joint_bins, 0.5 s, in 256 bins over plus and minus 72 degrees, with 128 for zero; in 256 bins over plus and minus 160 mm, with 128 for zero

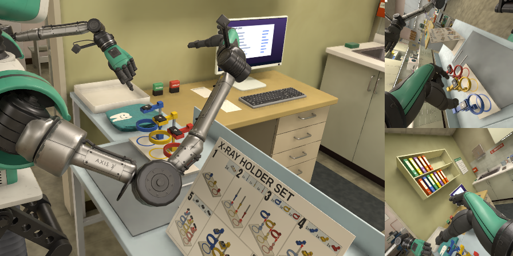R joints 60 35 -23 90 -74 51 -146, 559 -81 1354, -14 98 -16, 94 18 28, 96, tips 15 -12 123, 21 106 124, 4 106 125, -13 107 122, -28 104 102. L joints 68 77 -56 110 114 -63 -72, 464 247 1110, 40 -5 -91, 2 100 -4, 40, tips 15 -10 125, 15 -85 125, 7 -44 74, -10 -40 66, -22 -39 59. Torso joints 331. Base. Camera -86 -959 1614, 52 73 -45, 84 -54 8

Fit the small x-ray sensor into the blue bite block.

128 128 128 128 128 128 128 255 128 128 128 128 128 128 128 128 128 128 128 128 128 128 128 125 133 128 138 128 133 131 106 128 128 128 128 128 128 128 128 128 128 128 128 128 128 128 128 128 128 128
